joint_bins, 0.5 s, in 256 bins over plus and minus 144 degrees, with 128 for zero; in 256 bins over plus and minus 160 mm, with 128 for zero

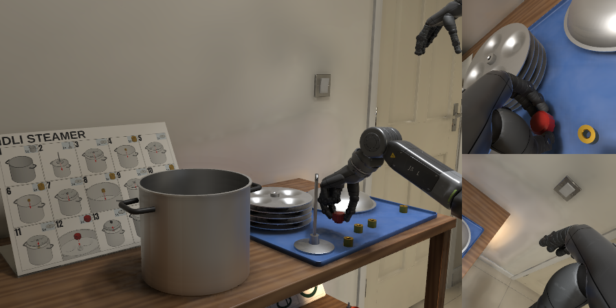R joints 115 4 -61 82 72 -115 70, 434 41 460, 0 0 -100, 100 0 0, 96, tips 15 -12 123, 21 106 124, 4 106 125, -13 107 122, -28 104 102. L joints 3 49 15 106 47 -77 7, 431 474 51, 0 0 -100, -100 -9 0, 25, tips 15 -27 124, 24 -66 125, 6 -67 125, -9 -40 59, -21 -39 54. Torso joints 318. Base. Camera -234 1372 403, 76 -63 -18, -64 -77 0

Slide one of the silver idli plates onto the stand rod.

128 128 128 128 128 128 128 255 128 128 128 128 128 128 128 128 128 128 128 128 128 128 128 133 125 120 129 122 127 133 25 127 131 129 128 127 129 128 126 129 128 127 126 127 127 126 128 128 128 128
